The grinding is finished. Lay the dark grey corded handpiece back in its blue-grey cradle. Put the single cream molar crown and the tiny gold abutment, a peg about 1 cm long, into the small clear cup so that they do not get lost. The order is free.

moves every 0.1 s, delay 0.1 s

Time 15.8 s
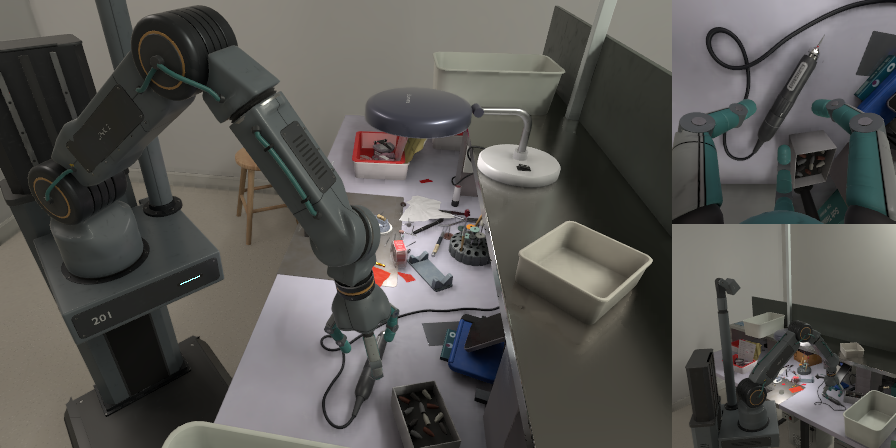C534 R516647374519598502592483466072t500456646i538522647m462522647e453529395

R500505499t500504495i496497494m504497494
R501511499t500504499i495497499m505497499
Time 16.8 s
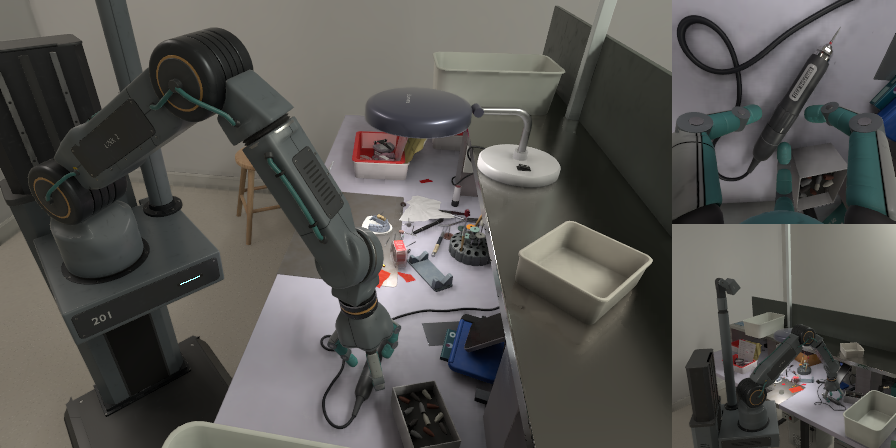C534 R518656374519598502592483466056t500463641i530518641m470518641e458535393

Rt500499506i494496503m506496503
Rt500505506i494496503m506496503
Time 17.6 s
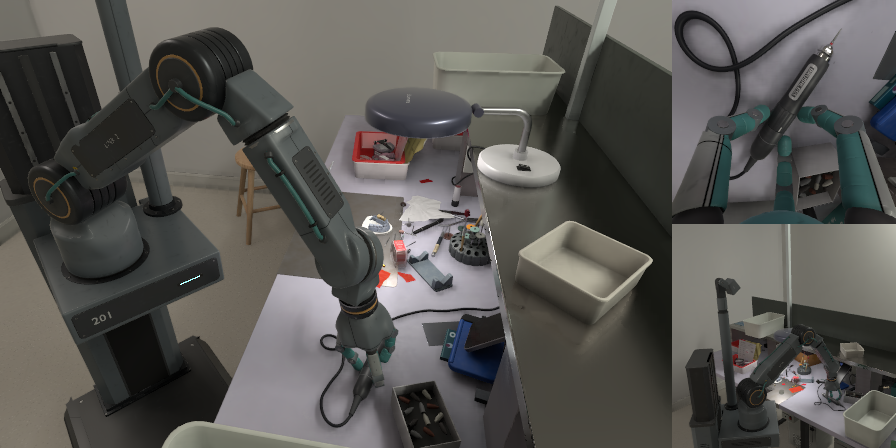C534 R518656374519598502592483466036t500474650i522513647m478514647e458535393

Rt500518496i492494500m507493500
Rt500519494i491491498m508490498
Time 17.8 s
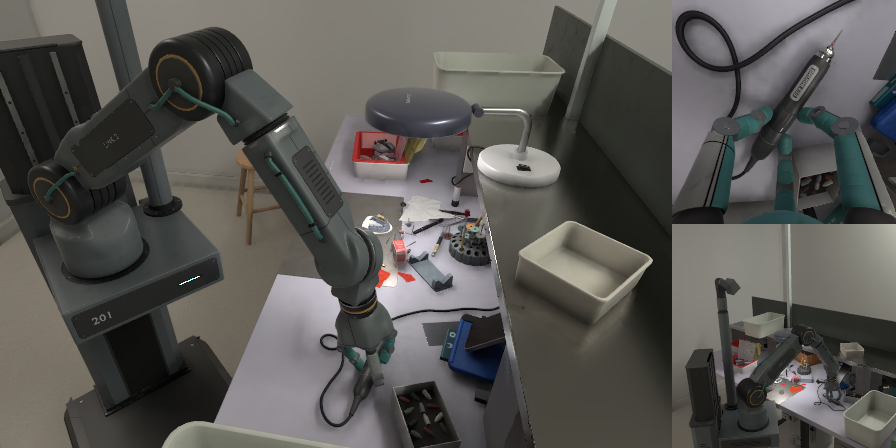C534 R517656374519598502592483466033t500477650i521514648m478515649e457535393

Rt500522491i491488495m509487494
Rt500525488i495487495m505486495
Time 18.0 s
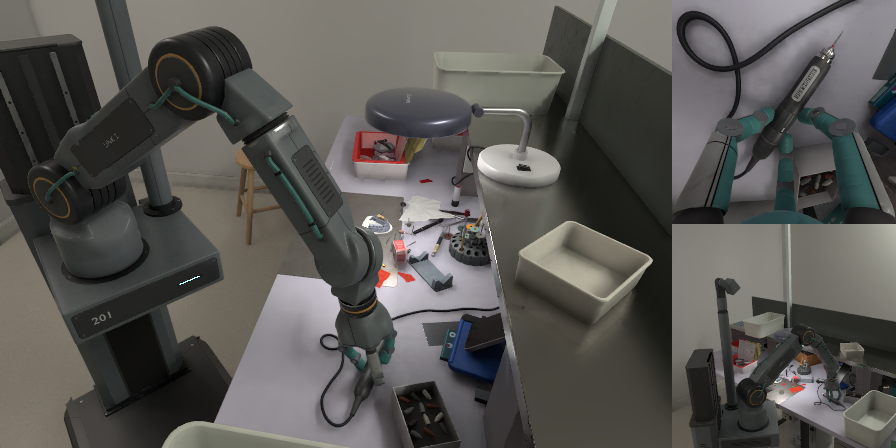C534 R517656374519598502592483466032t500479651i520515649m479515650e457535393

hold
hold
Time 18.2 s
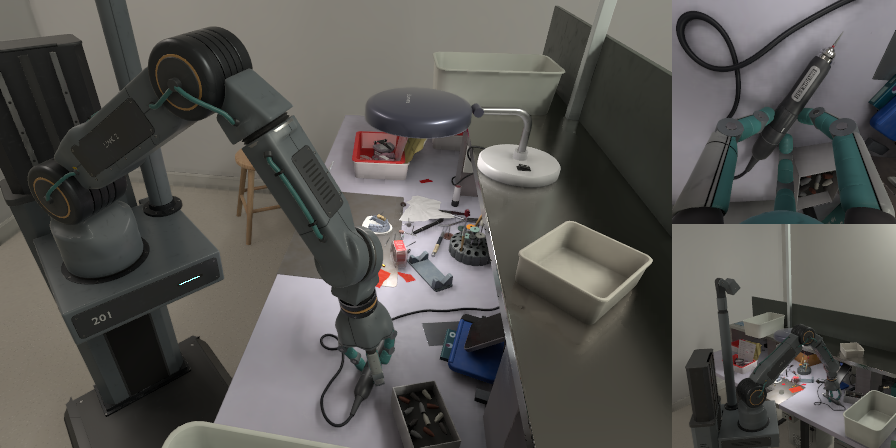C534 R517656374519598502592483466032t500479650i520515649m479515649e457535393

R500493499500501500500
R501485499501502500500
R506472499503504500500
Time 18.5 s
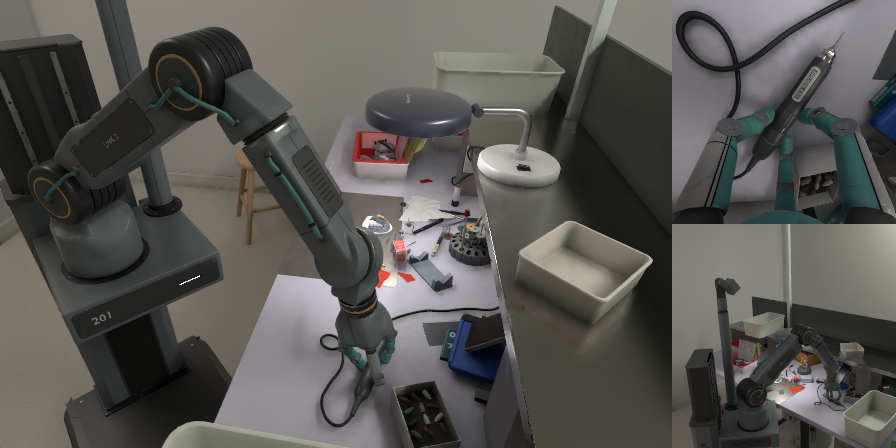C534 R517656374519598502592483466032t500480650i520515648m479515649e457535393

R510462499506506500500
R516452499508508500500
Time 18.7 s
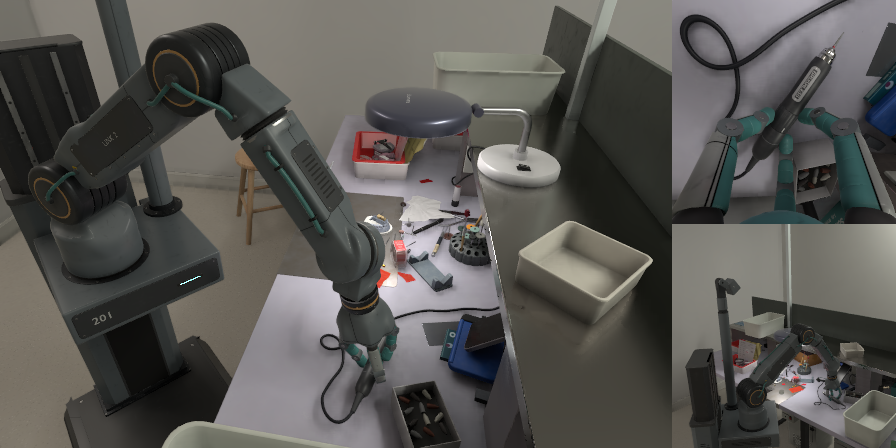C534 R519651374519598503591484463032t500480650i520515648m479515649e455533393

R520447499510509500500
R523445499511510499500
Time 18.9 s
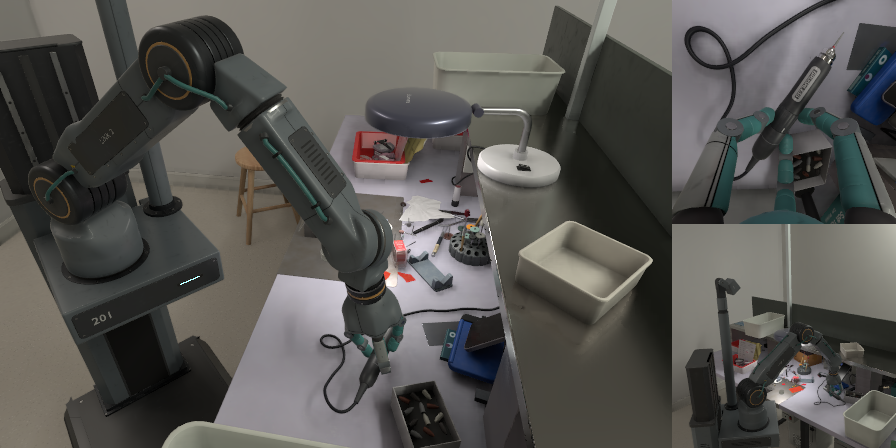C534 R522643374519598507590486458032t500480650i520515648m479515649e454531393

R525445499512511498500
R527446501512511497500
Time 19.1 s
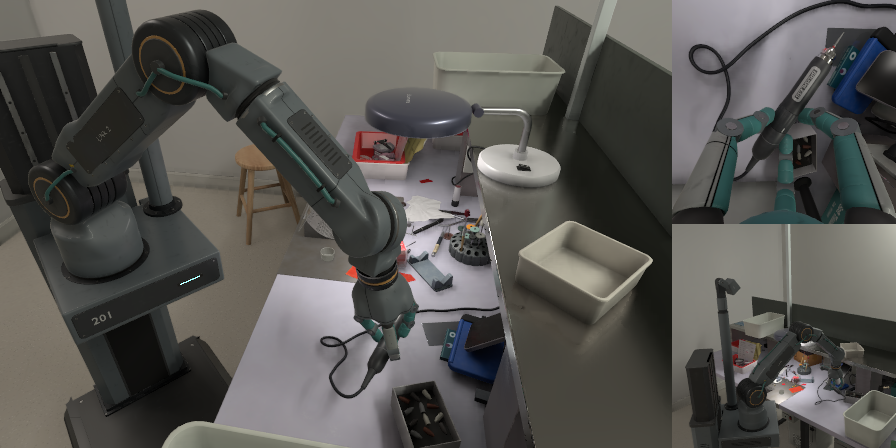C534 R525636374519598511588488453032t500480650i520515648m479515649e453530393

R529447503511511496500
R530449506510509494500
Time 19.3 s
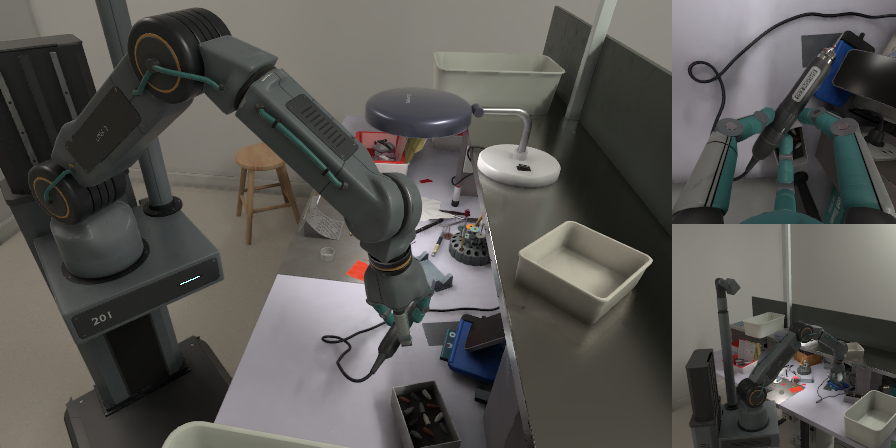C534 R530627374521596516584490447032t500480650i520515648m479515649e452530393

R531451508508508491500
R531456514505504488500
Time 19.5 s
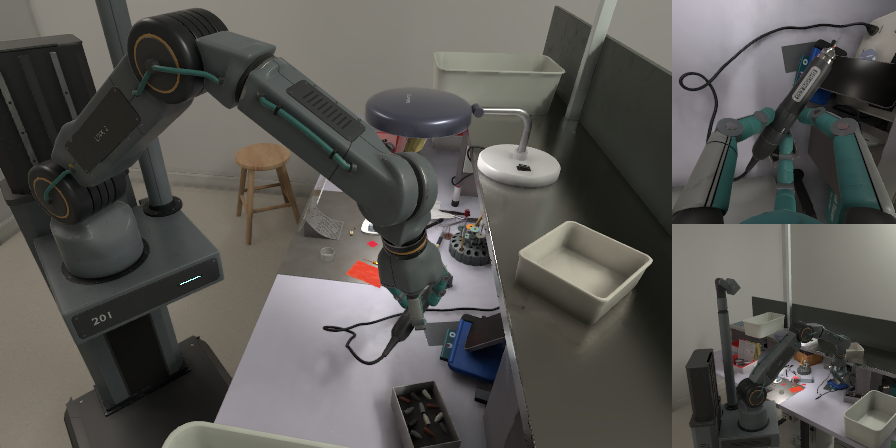C534 R535618375525595520580492441032t500480650i520515648m479515649e452530392

R530463519501501486500
R526475524497497484500
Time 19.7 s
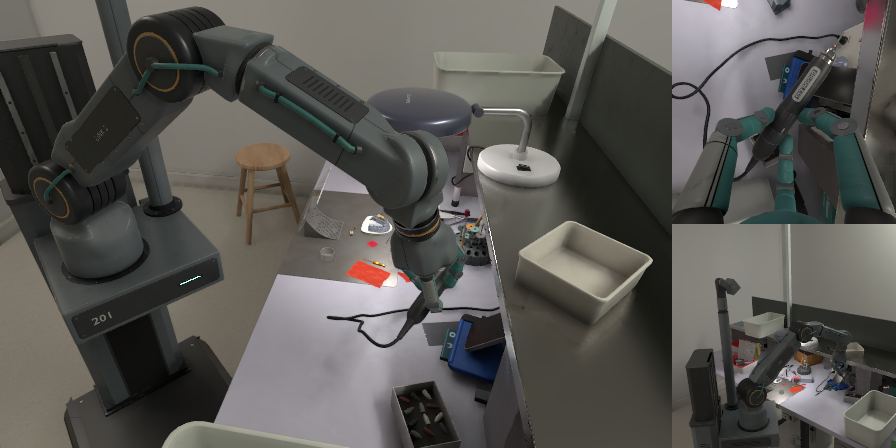C534 R542609378533591523577488438032t500480650i520515648m479516649e452528394

R521485526493494483500
R514497528491491484500
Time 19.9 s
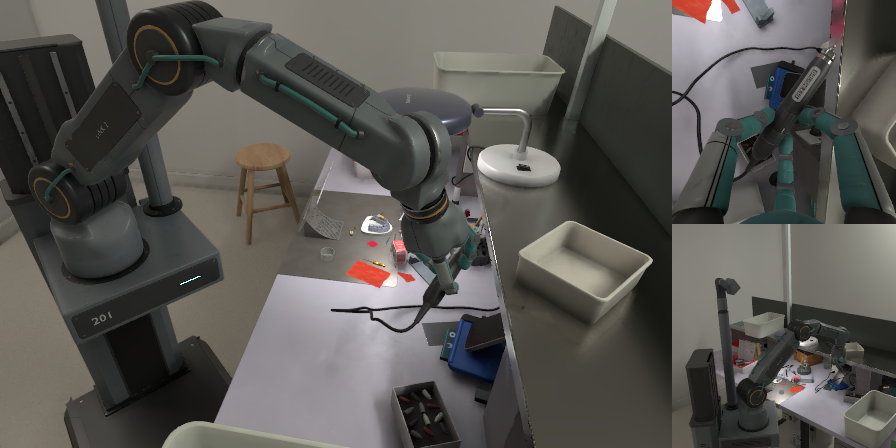C534 R546605381539589522577482439032t500480650i520515648m478516649e451527396

R509504527489489484500
R505511527489487485500
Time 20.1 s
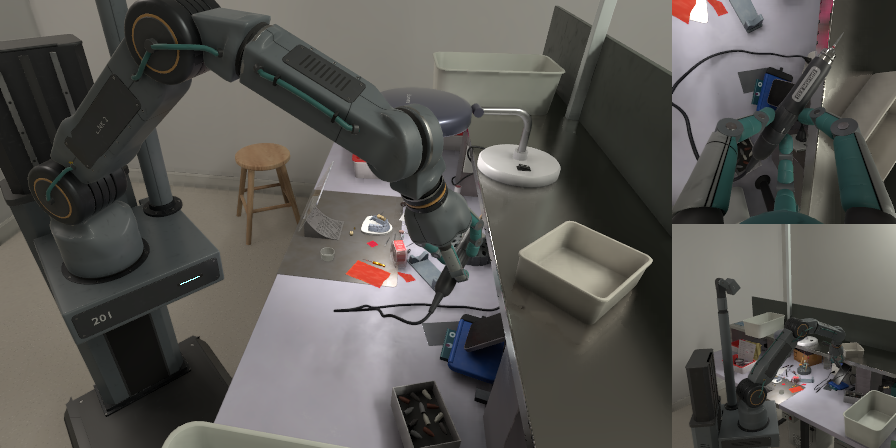C534 R550605387548585520578469445032t500480650i520515648m479516649e450524400

R503514526489486485500
R501517526489485486500
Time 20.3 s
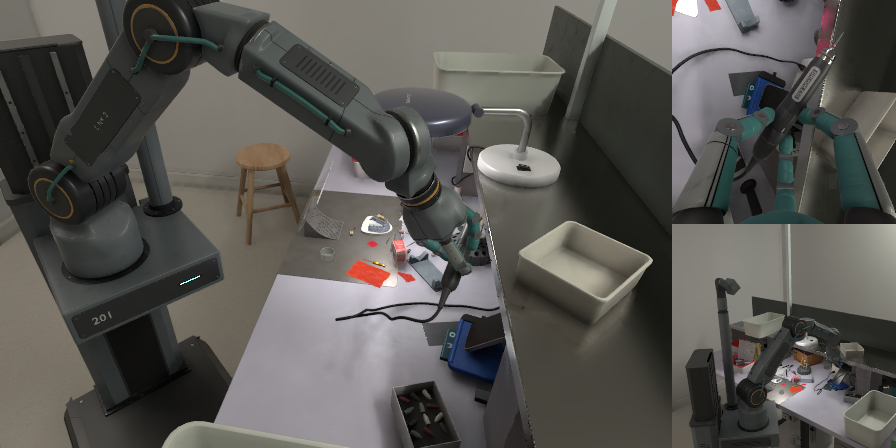C534 R551607391554582518578458454032t500480650i520515648m479516649e449522403

R500519525490485487500
R498521526490485487500
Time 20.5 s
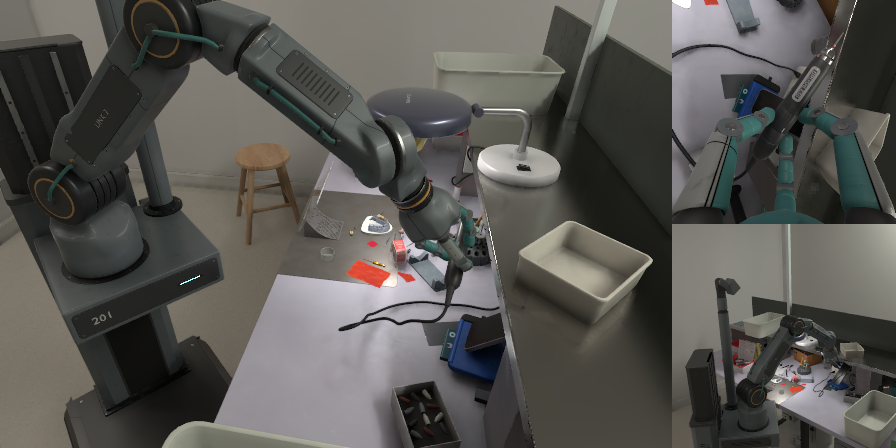C534 R552610396559578518578449464032t500480650i520515648m479515649e449522405

R498522526491484488500
R498524527491483489500
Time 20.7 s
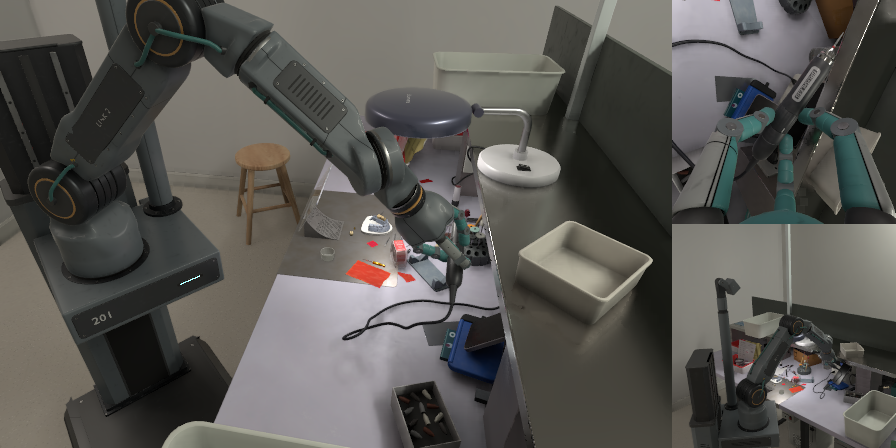C534 R552614400563575519577441474032t500480650i520515648m479515649e450522406

R499525529492482490500
R499527532491482492500
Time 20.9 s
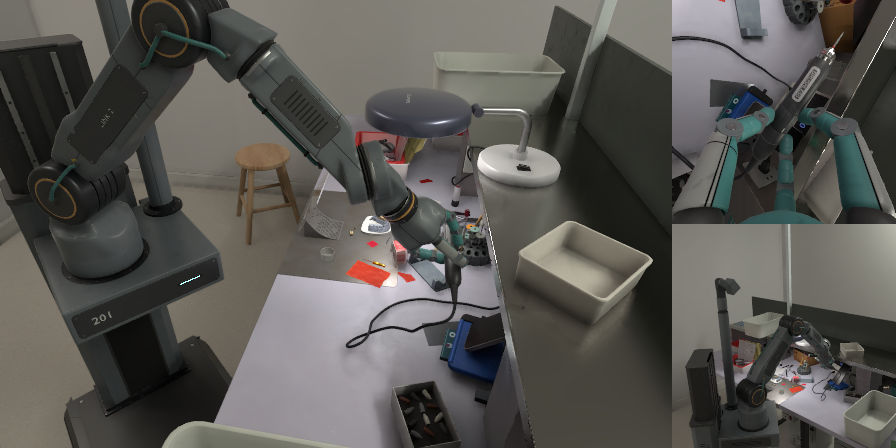C534 R552617404565573521576437482032t500480650i520515648m479515649e451523406

R500527535491481494500
R500528540490481498500
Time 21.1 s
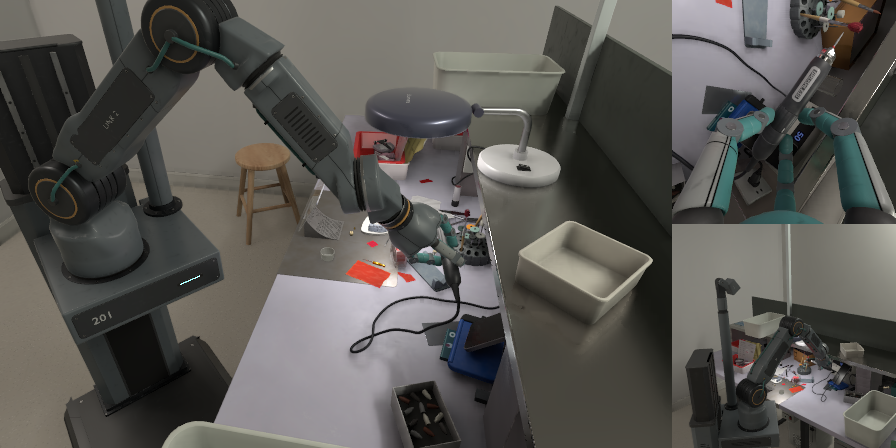C534 R552622409567570524574433493032t500480650i520515648m479515649e453525407

R501528542489481501500
R502527544488483505500
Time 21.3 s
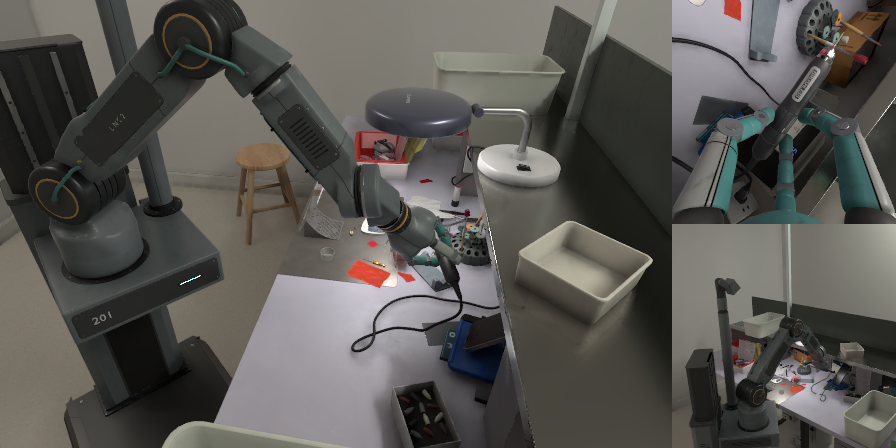C534 R552627416565570528572431505032t500480650i520515648m479515649e456527409

R503525544488485508500
R503524541488488511500
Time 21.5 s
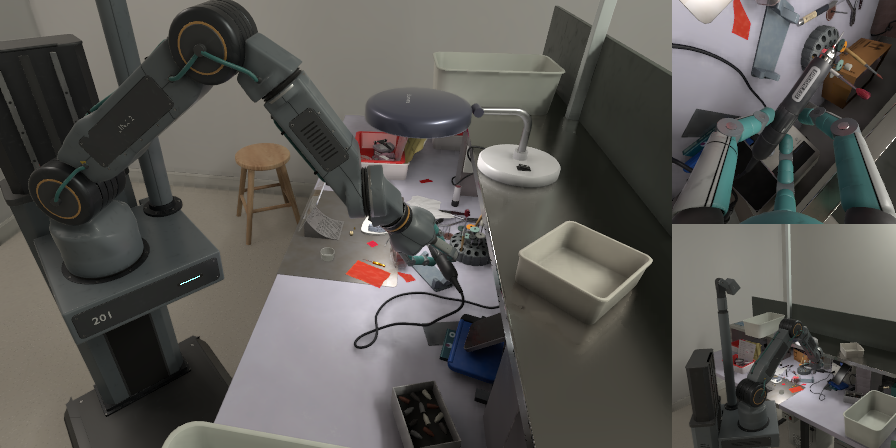C534 R552633425559575529573435521032t500480650i520515648m479515649e460531415

R504522538488491511500
R504520533488494511500
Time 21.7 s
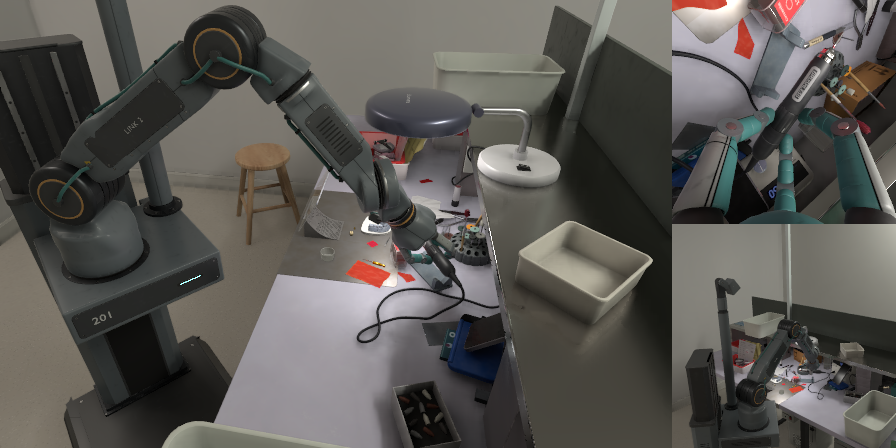C534 R553638433552581528575441531032t500480650i520515648m479515649e463534420

R503518527490496510500
R502514519492498508500
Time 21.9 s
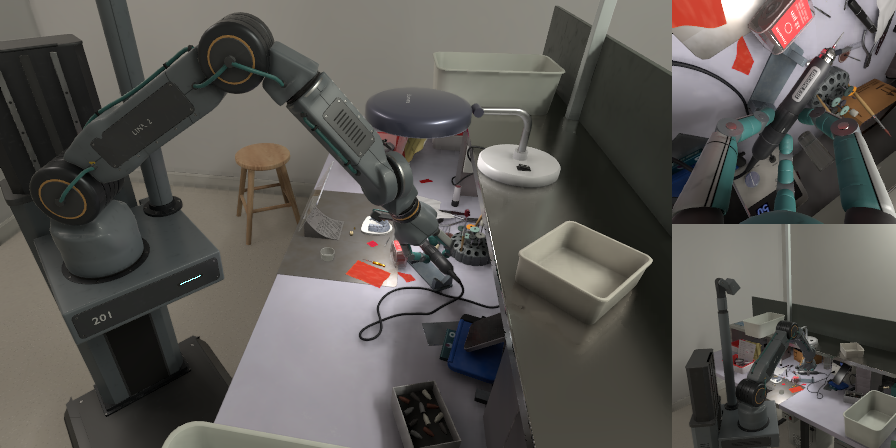C534 R553641437547585525577447536032t500480650i520515648m479515649e464536422

R501511511495499505500
R500506505497500503500
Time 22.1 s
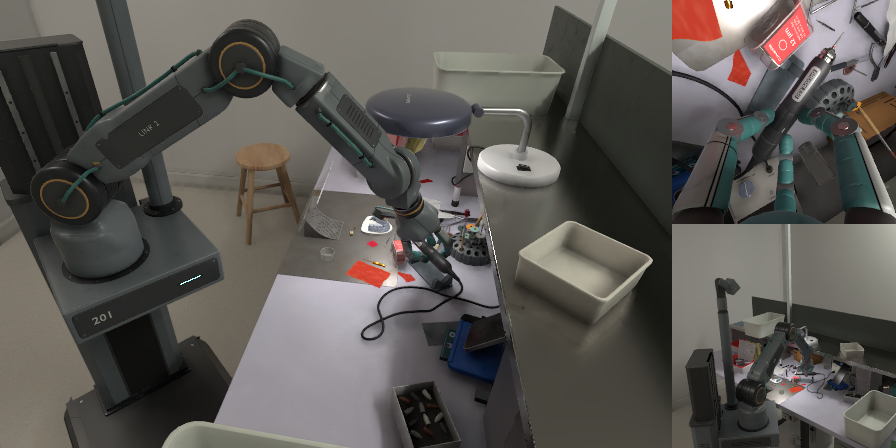C534 R554644441542588521579453540032t500480650i520515648m479515649e466539426

R499503502
hold
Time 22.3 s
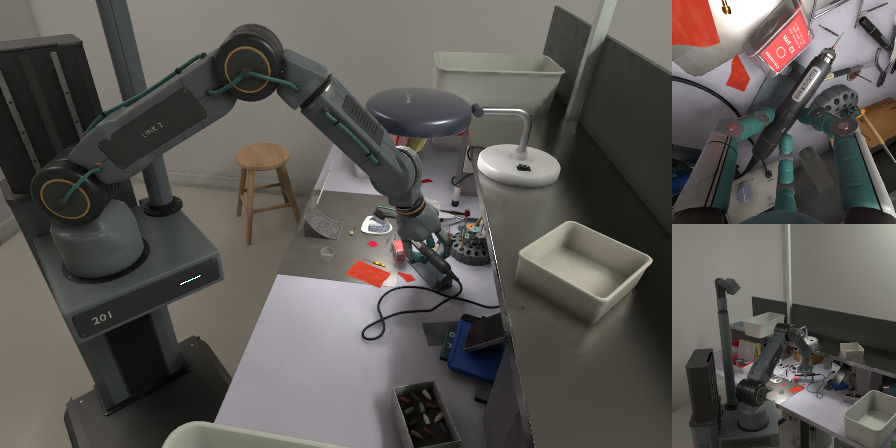C534 R554646442540590519580456541032t500480650i520515648m479515649e467540427

R499499500
hold
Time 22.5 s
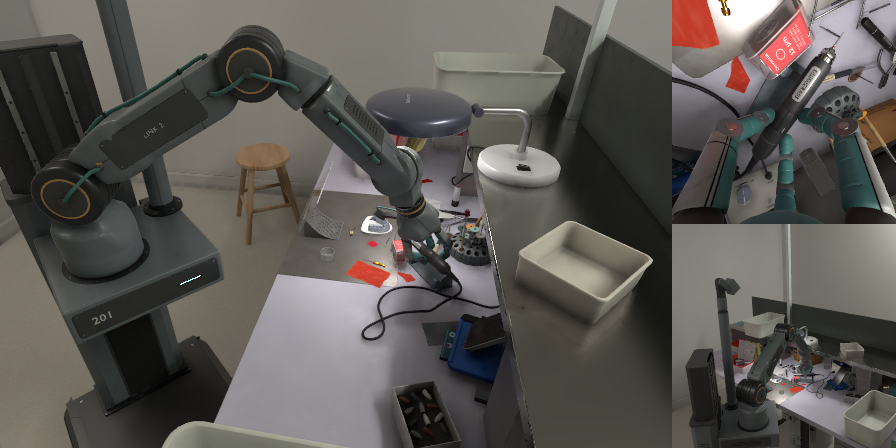C534 R554646443539590519580456541032t500480650i520515648m479515649e467541428

hold
R499500499
R499501499500499500500
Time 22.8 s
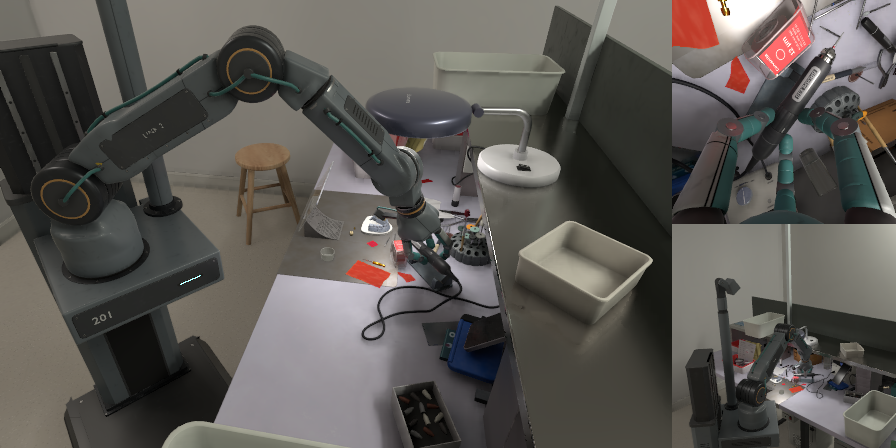C534 R554647442539590519580456541032t500480650i520515648m479515649e467541428

R499503498500498500500
R499504499
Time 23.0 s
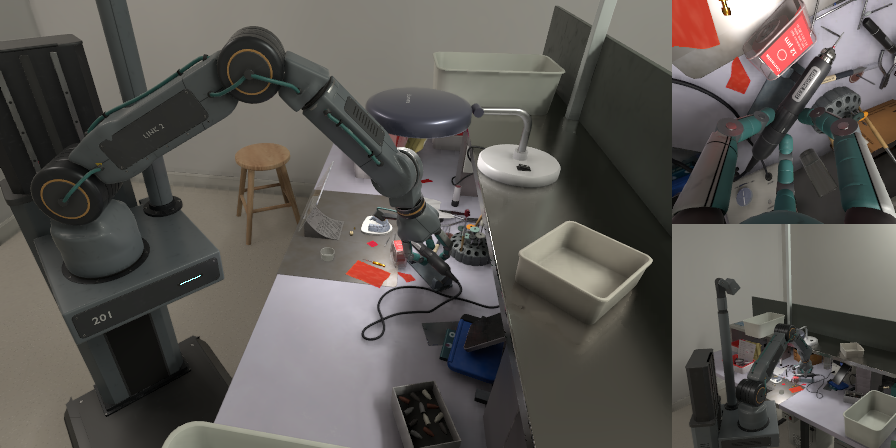C534 R554647442539590519580456542032t500480650i520515648m479515649e468541428

R499505499
R499505500
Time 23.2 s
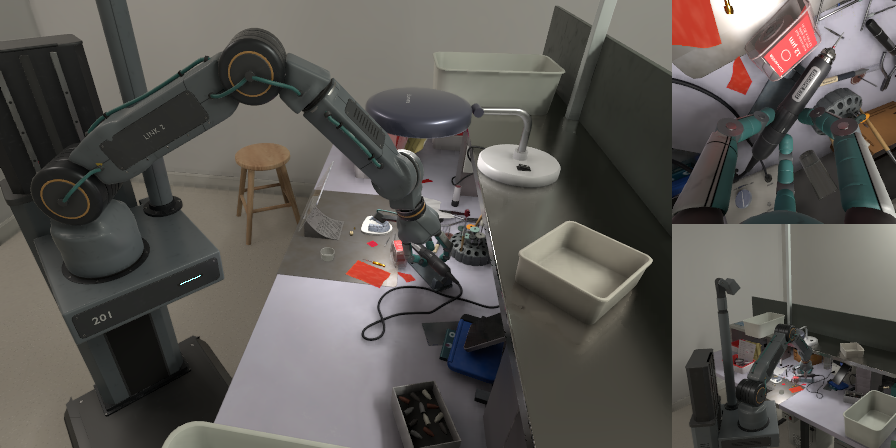C534 R554648442539590519579457543032t500480650i520515648m479515649e468542427

R499504500
R499504500
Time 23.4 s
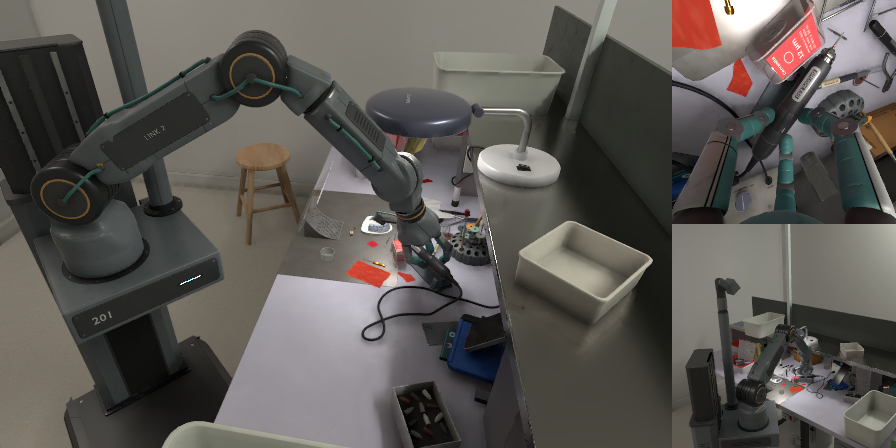C534 R554650442539590519579457543032t500480650i520515648m479515649e469543427

R499504500
R499504500
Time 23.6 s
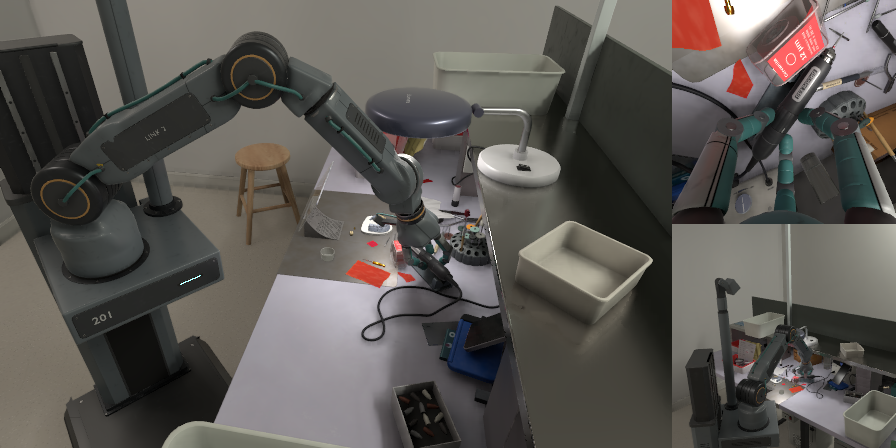C534 R554651442539590519579457543032t500480650i520515648m479515649e469543427

R499504500
R499504499
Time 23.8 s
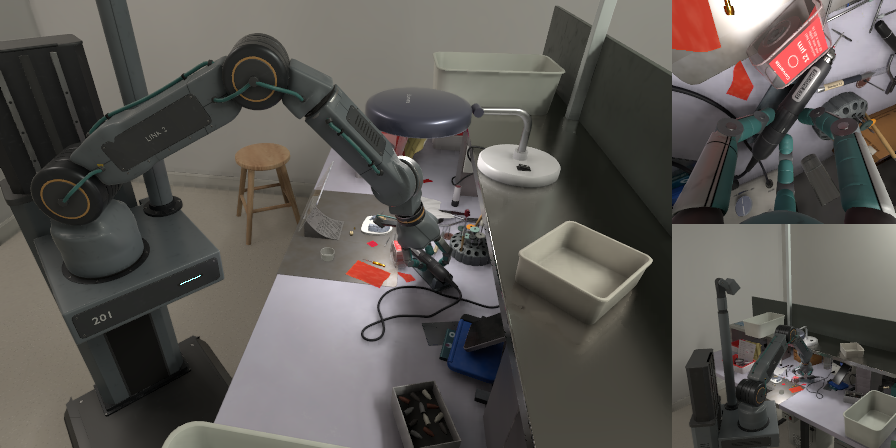C534 R554652442539590519579456543032t500480650i520515648m479515649e469544427

R499504499
R499498500
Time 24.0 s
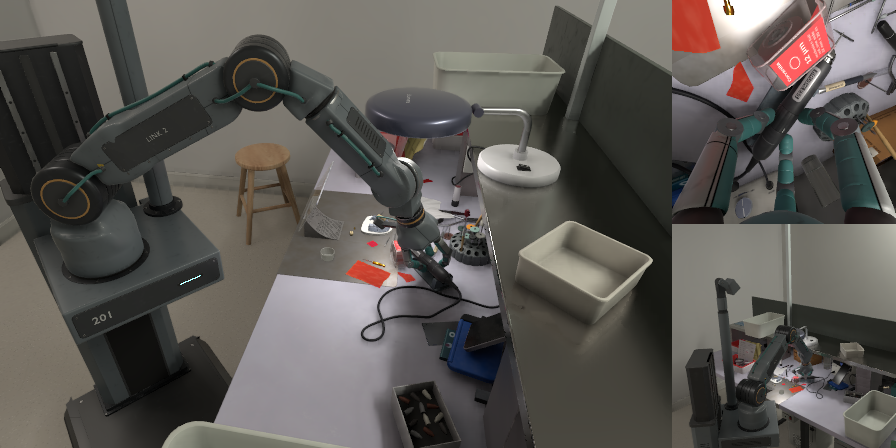C534 R554652442539590519579456543032t500480650i520516648m479516649e469544427

hold
R499497500
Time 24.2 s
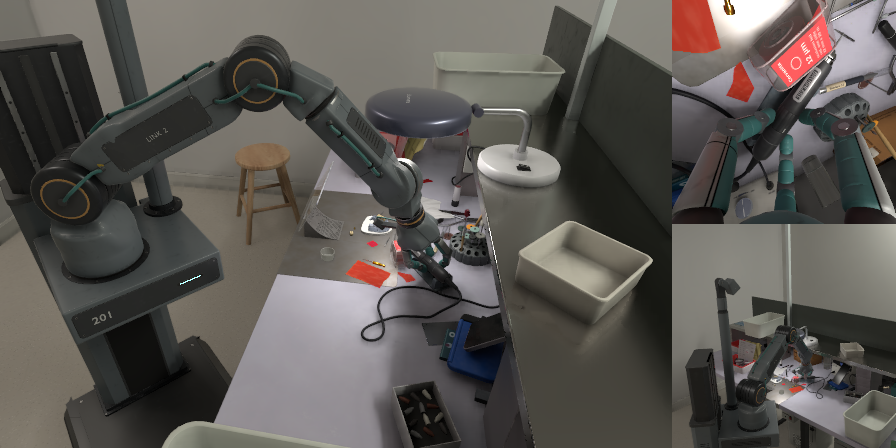C534 R554652442539590519579456543032t500480650i520516648m478516649e470544427

hold
hold
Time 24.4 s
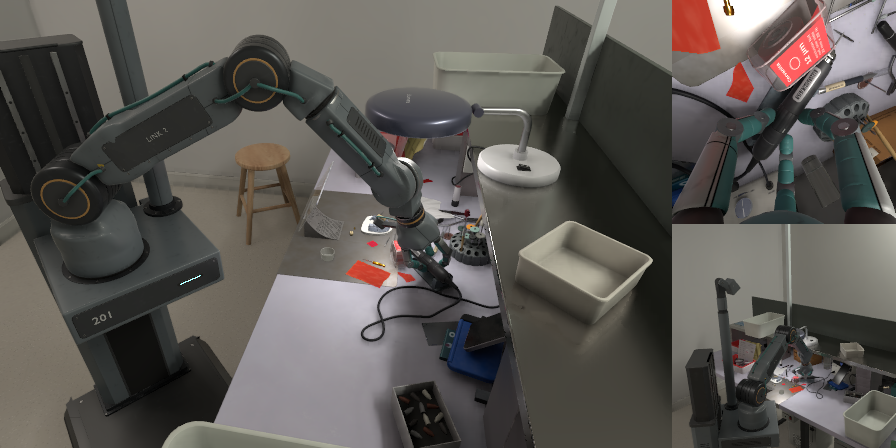C534 R554652442539590519579457543032t500480650i520516648m479516649e469544427

hold
Rt500508498i502500500m499500500
Rt500489499i510506500m490506500
Rt500491497i509505499
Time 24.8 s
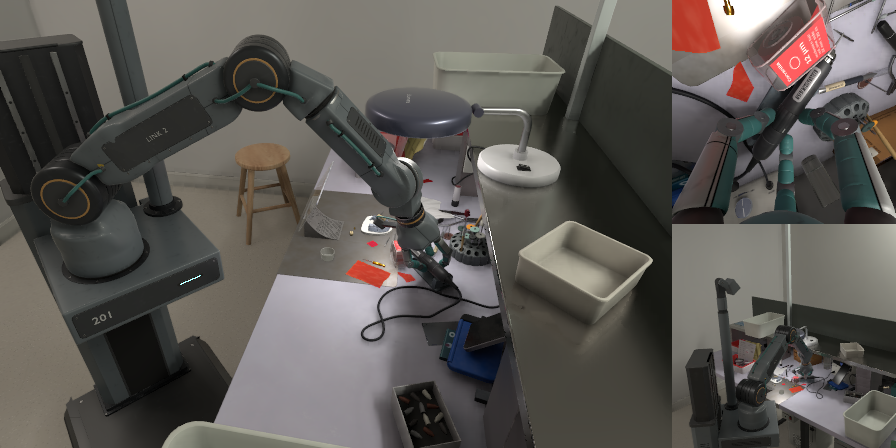C534 R554652442539590519579457543033t500480650i520516648m478516649e469544427

Ri509504499m490504499
Rt500489498i506501499m494501499
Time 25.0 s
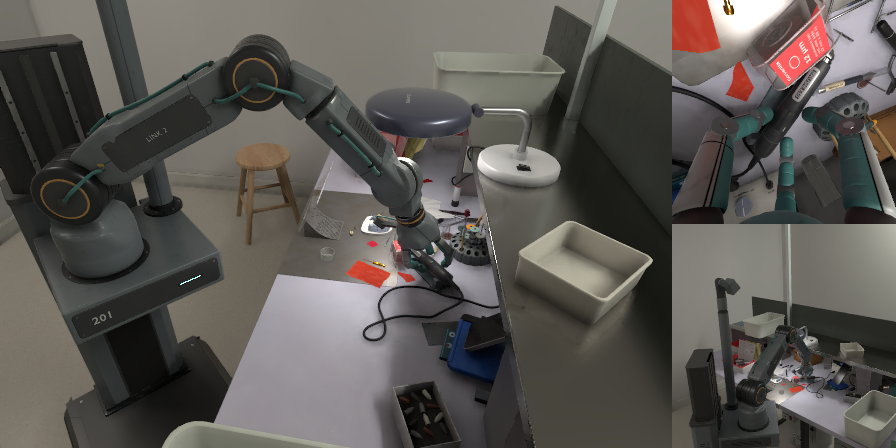C534 R554652442539590519579456543049t500473648i527520648m471521649e469544427

R499500499t500486499i503499499m498499498
Rt500489500i501498500m500498499
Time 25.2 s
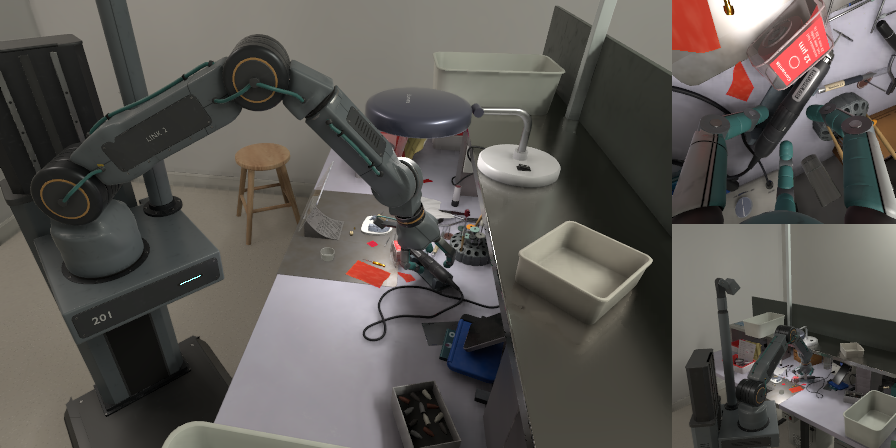C534 R554652442539590519579456543057t500467647i531521647m467521648e469544427

Rt500495500i500498500m500498499
R499499500i500498500
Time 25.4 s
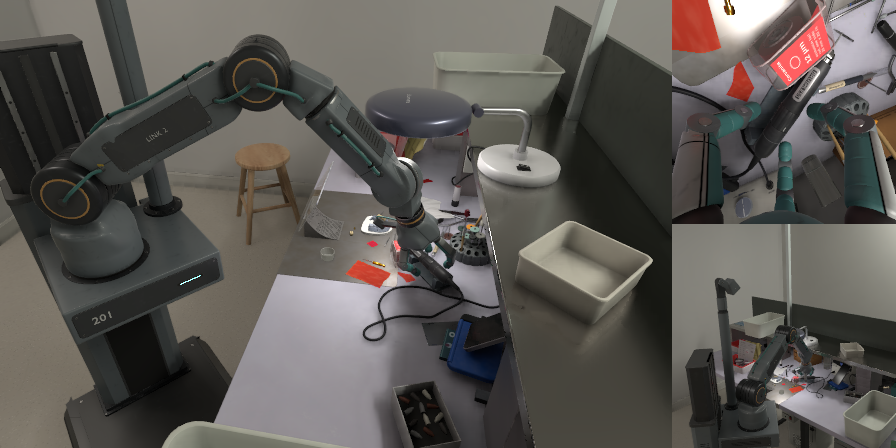C534 R554652442539590519579456543061t500459647i531519647m468519647e469544427

Rt500501500
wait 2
R499491500t500503493i496498485m505497485
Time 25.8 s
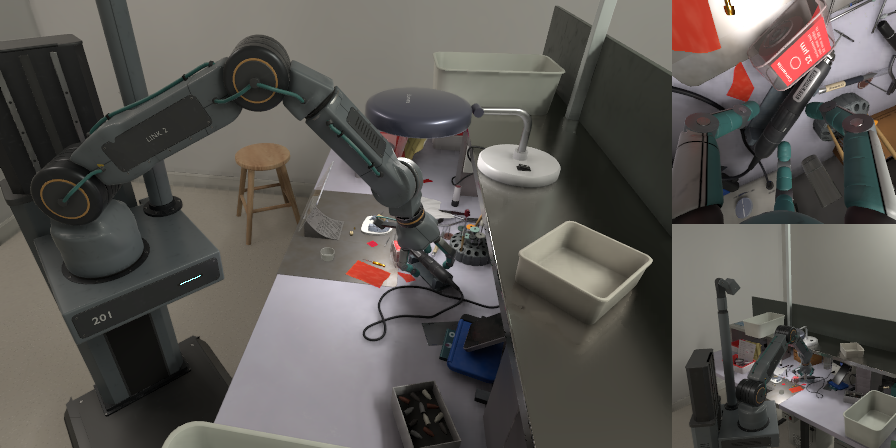C534 R554652442539590519579456543060t500460647i531518647m468519647e469544427

R498483499t500507489m505497486
R492474498504502501500t500508487i497498488m504497488
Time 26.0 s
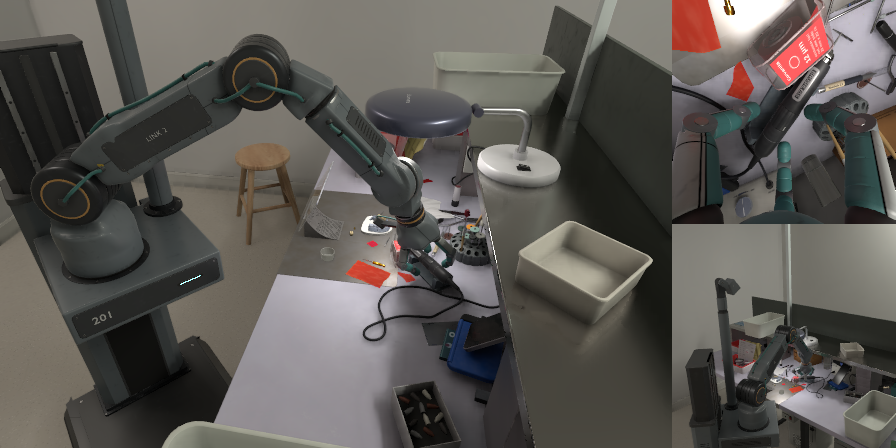C534 R554650442539590519579456543050t500464641i527515637m473516637e469543427

R484472497508505503500t500509492i494496496m507496496
R474478500510509506500i489493499m508495499
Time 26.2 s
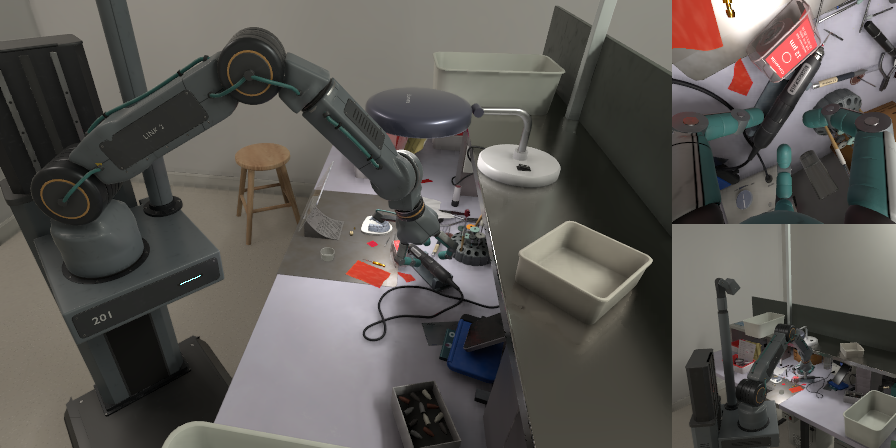C534 R553647442539590521580456541046t500468635i527515633m473515633e468541427

R466488505511513509500t500504499i489494500m511494500
R460499511510515512500t500505499i495498500m505497500
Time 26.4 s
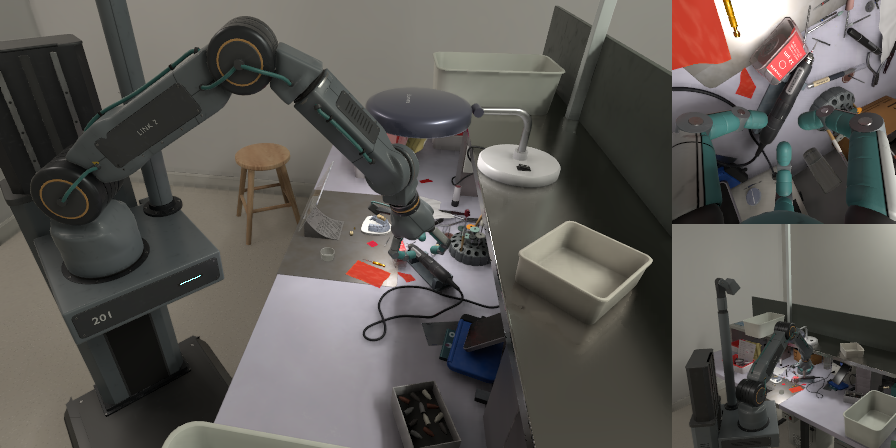C534 R548643442537590524584457534034t500472633i520511633m479512633e465537426

R457507516509516514500t500506500i496498500m505497500
R457512520506516514500t500506500
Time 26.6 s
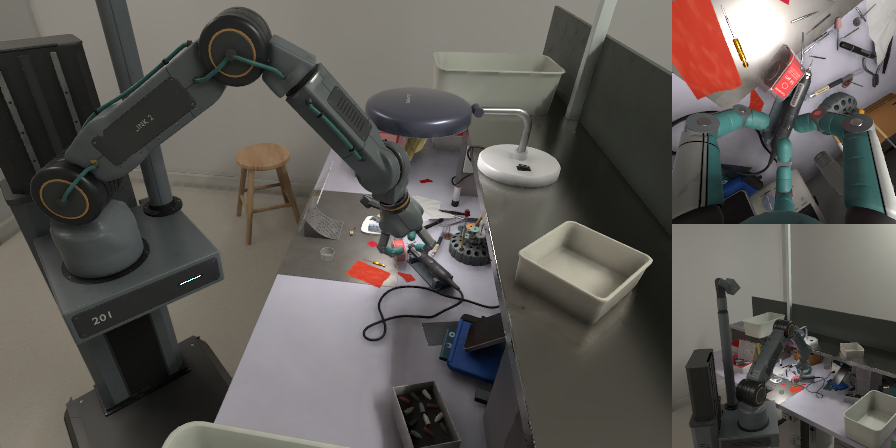C534 R541643444533591526589461523027t500475633i517510633m483510633e463534426

R458514525505516514500t500504500
R461515531503517514500t500504500
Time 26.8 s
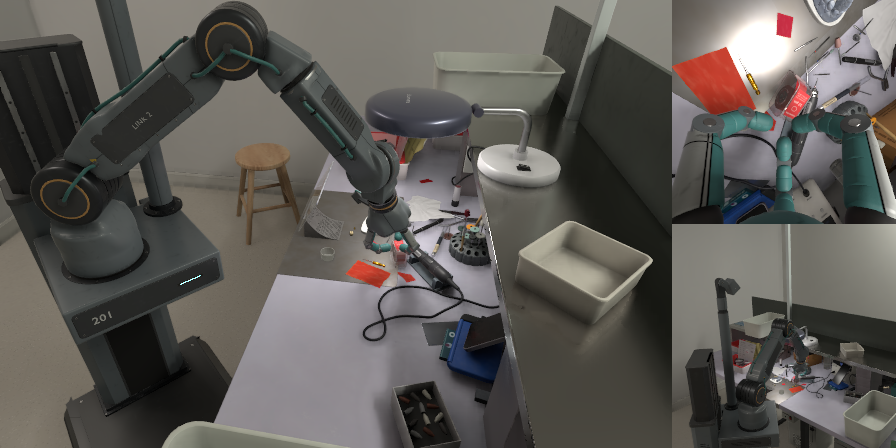C534 R532646449526593526595470510021t500479633i515509633m485509633e461531429

R465516536502518514500t500500499i499499499m501499499
R469516543499518513500t500502498i496498497m505497497
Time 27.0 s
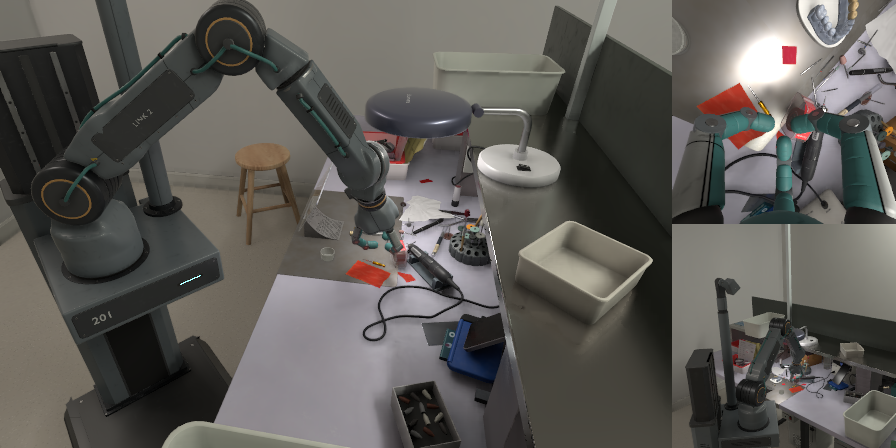C534 R526649455521594525598478500019t500481633i514508633m485508633e460531432

R473515548498519511500t500503500i499500500m501500500
R478511553496518508500t500503499i497499499m503499499
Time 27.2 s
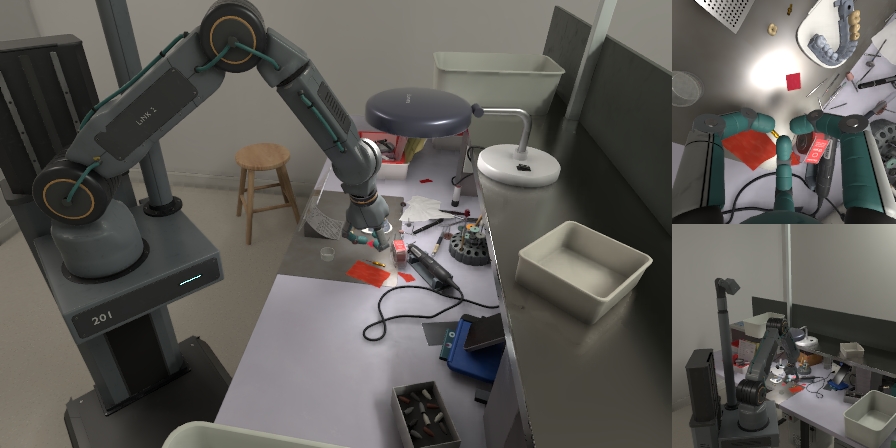C534 R521652462517596522598485490015t500482632i512507631m488507631e460532439

R482506556494516507500t500504498i496497497m504498497
R484501556492509508500t500501501i502501501m498501501
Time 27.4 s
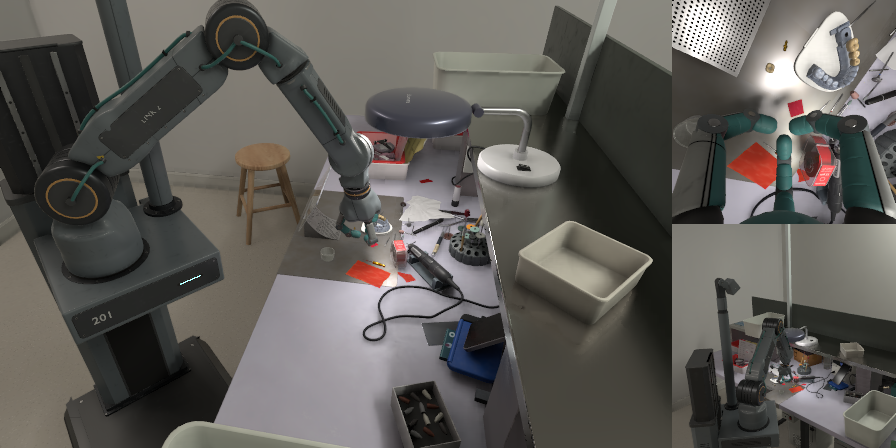C534 R517654472515597517597488480013t500484631i511507631m489507631e459533446

R485499552492502509500t500500501
R488503538493495509500
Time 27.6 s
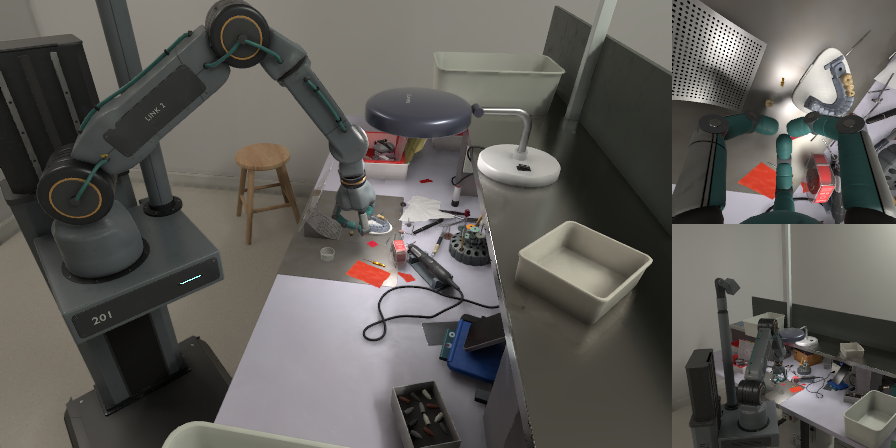C534 R515654479512598513597491478012t500484632i511507631m489507631e458534450

R492508523495490508500
R496510510497490506500
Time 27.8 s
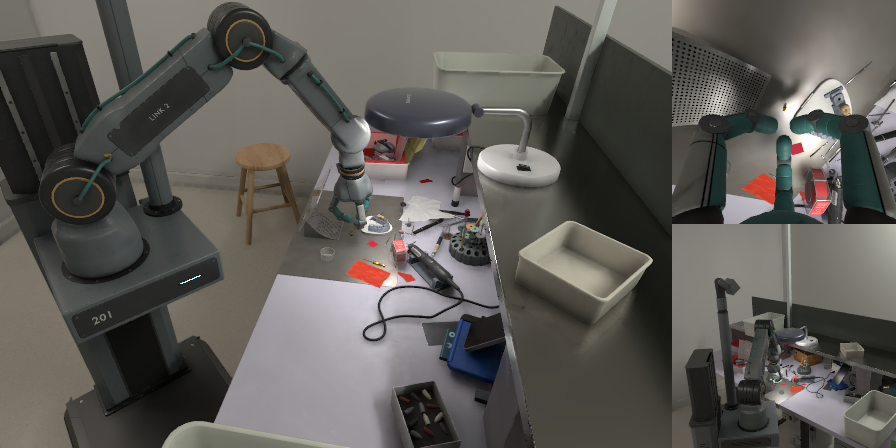C534 R513655486505600508598497483017t500484632i514508632m486508633e458538457

R498509504498492504500
R499505501499495502500
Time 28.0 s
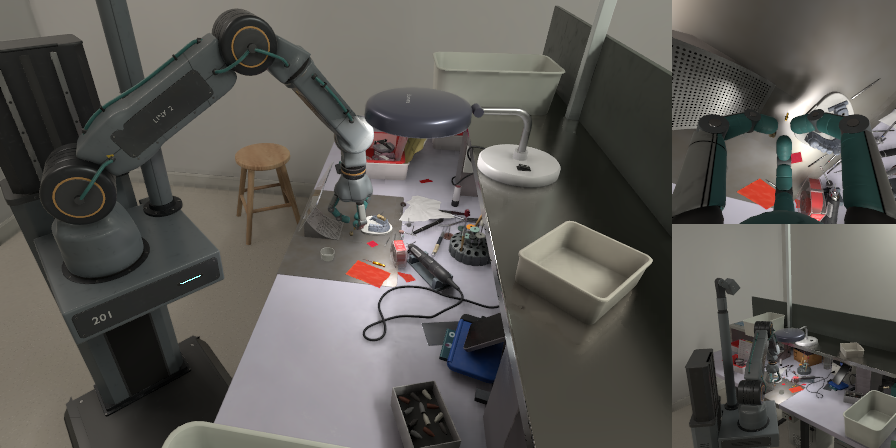C534 R512657487502600507599499489017t500484632i514508633m486508633e459540458

R500503500500497501500
hold
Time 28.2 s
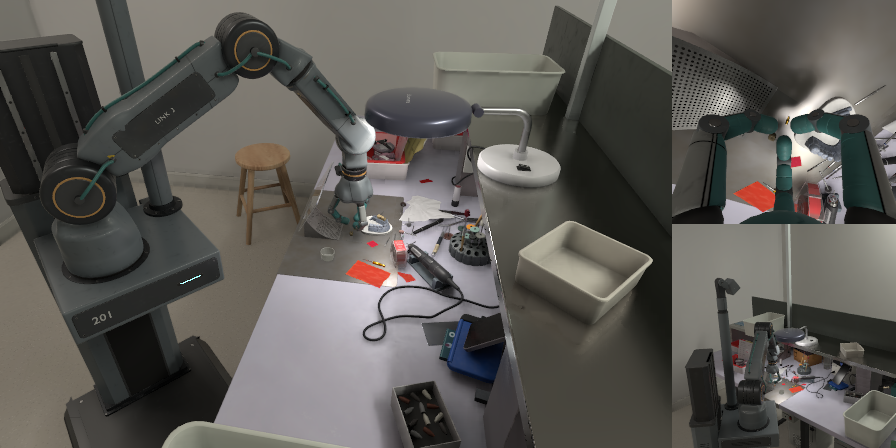C534 R512658487501600507600500490017t500484632i514508633m486508633e460541459

hold
hold
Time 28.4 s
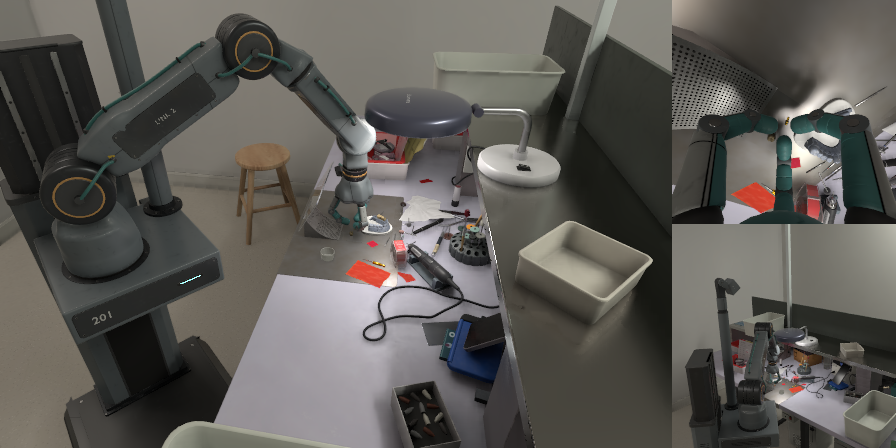C534 R512658487501600507600500491017t500484632i514508633m486508633e460541459

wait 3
R500499498
hold
hold
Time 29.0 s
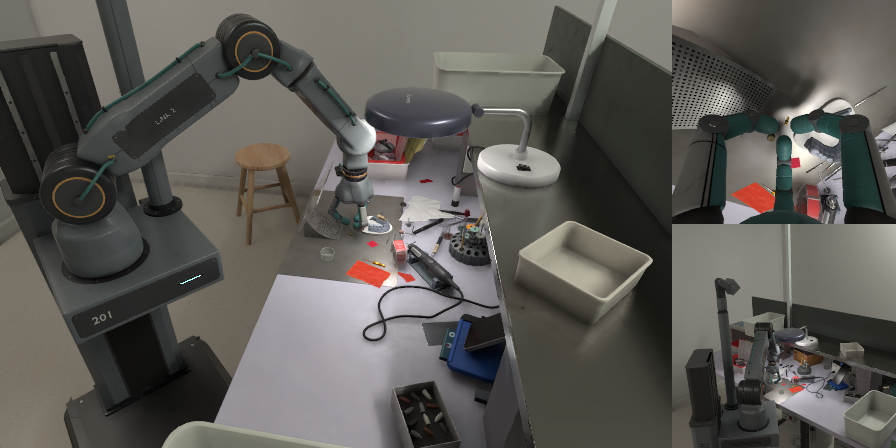C534 R512658487501600507600500491017t500484632i514508633m486508633e460541459

hold
R499499500
